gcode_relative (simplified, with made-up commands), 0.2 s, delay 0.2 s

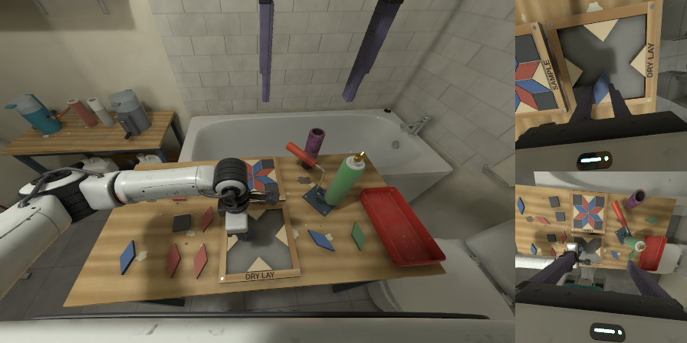R 432 -84 430, 0 0 -100, 0 -100 0, 128. L 352 49 44, 0 0 -100, -100 -7 0, 36. Base. Head 0 50. Camera 147 0 563, 64 0 -77, 0 -100 0

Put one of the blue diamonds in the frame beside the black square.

T2 G91 G1 X-0.5 Y-0.9 Z-4.1 A0.0 B0.0 C0.0 S31.5
